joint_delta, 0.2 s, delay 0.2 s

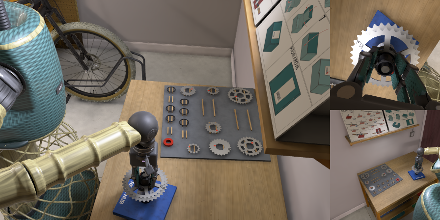R joints 126 66 56 121 102 83 -47, 612 -342 139, 0 -1 -100, -99 -12 0, 38. Torso joints 612. Camera 766 -997 1044, -10 73 -67, 99 15 1

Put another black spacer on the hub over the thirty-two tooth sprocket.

R500500500500500499500515
